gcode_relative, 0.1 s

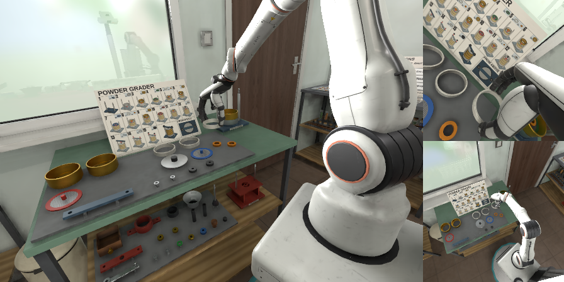R 651 -212 96, 0 0 -100, 100 -3 0, 85, tips 22 12 177, 33 118 178, 9 119 178, -14 61 80, -31 60 72. Base. Camera 56 403 392, 63 -64 -43, -73 -68 -6

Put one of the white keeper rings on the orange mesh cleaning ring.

G91 G1 X-3.2 Y-10.9 Z18.0 A0.0 B-0.1 C0.5 S69.8
